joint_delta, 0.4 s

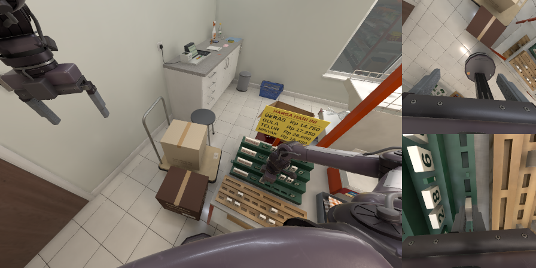R joints 46 74 -87 88 -50 -10 51, 359 -448 81, 0 0 -100, -76 65 0, 11. L joints 156 28 -139 94 -81 54 136, 475 226 596, 0 0 -100, 0 -100 0, 110. Torso joints 899. Base. Head -14 48. Camera 132 -21 829, 65 -16 -74, -24 -97 0

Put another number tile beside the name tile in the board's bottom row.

R496494498491507499497489 L500500500499500500500500 B500500500
